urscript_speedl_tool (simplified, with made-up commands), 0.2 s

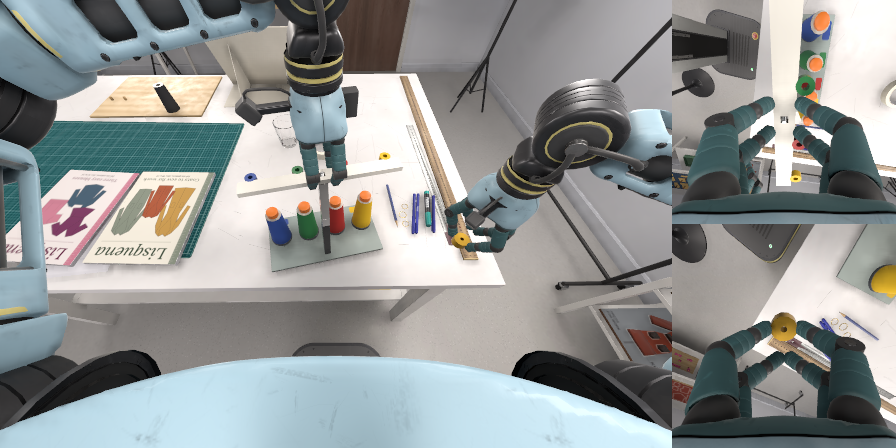R 247 361 210, 0 100 0, -59 0 81, 21, tips 19 -18 131, 19 18 131, -19 7 127, -19 -7 127. L -23 257 262, 0 100 0, -22 0 98, 19, tips 19 18 131, 19 -17 131, -19 -17 130, -19 18 130. Base. Head 0 57. Camera 557, 0 84 54, 100 0 0

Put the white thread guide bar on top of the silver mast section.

right: speedl(in_tool([0.000, 0.000, 0.000, 0.00, 0.00, 0.00]), a=5)
right: rq_move(242)
right: set_thumb([0.000, 0.000, 0.000])
right: set_index([0.000, 0.000, 0.000])
right: set_middle([0.000, 0.000, 0.000])
right: set_ring([0.000, 0.000, 0.000])
left: speedl(in_tool([0.000, 0.004, 0.005, 0.00, 0.00, 0.00]), a=5)
left: rq_move(245)
left: set_thumb([0.000, 0.000, 0.000])
left: set_index([0.000, 0.000, 0.000])
left: set_middle([0.000, 0.000, 0.000])
left: set_ring([0.000, 0.000, 0.000])
set_base([0.000, 0.000, 0.00])
set_head([0.00, 0.00])
